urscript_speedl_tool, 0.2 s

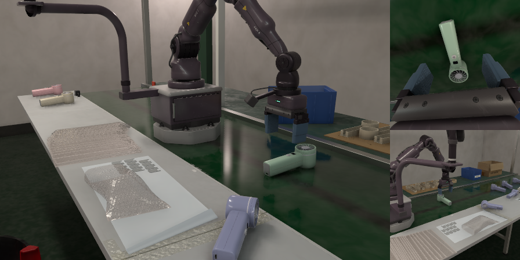R 229 269 918, 0 100 0, -47 0 88, 94. Camera 1114, -1 27 96, 100 2 0

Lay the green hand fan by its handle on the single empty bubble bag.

speedl(in_tool([-0.007, -0.004, 0.019, 0.02, 0.02, -0.08]), a=5)
rq_move(0)
